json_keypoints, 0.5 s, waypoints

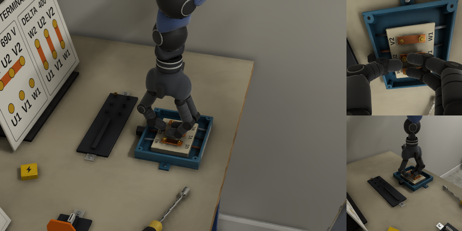R 683 -166 836, -2 4 -100, -96 -26 1, 7, tips 0 -15 159, 15 14 160, -15 14 160. Base. Camera -25 680 1718, 50 -62 -60, -77 -64 2
{"arm": {"points": [685.2, -170.6, 956.2, 696.2, -162.7, 836.2, 670.5, -169.7, 836.3], "thumb": [0.0, -15.2, 159.0], "index": [15.2, 13.8, 160.1], "middle": [-15.2, 13.9, 160.0]}, "base": [0.0, 0.0, 0.000]}

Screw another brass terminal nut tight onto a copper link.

{"arm": {"points": [684.0, -171.9, 956.4, 683.3, -158.1, 836.5, 674.8, -183.6, 836.6], "thumb": [0.0, -15.1, 159.0], "index": [15.2, 13.6, 160.2], "middle": [-15.2, 14.2, 160.2]}, "base": [-0.3, 0.5, -0.001]}
